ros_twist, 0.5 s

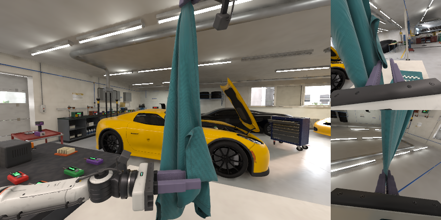R 520 124 909, 68 61 42, -67 74 0, 4. L 477 81 358, 47 -88 0, -88 -47 0, 28. Base. Head 23 3. Camera 154 36 580, 92 39 -5, 39 -92 0

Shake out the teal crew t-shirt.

right_twist: {linear: {x: 0.000, y: 0.000, z: 0.000}, angular: {x: 0.00, y: 0.00, z: 0.00}}
right_gripper: {position: 0.001}
left_twist: {linear: {x: 0.005, y: -0.014, z: 0.005}, angular: {x: 0.00, y: 0.00, z: 0.00}}
left_gripper: {position: 0.010}
cmd_vel: {linear: {x: 0.000, y: 0.000}, angular: {z: 0.000}}
head: {pan: 0.00, tilt: 0.00}
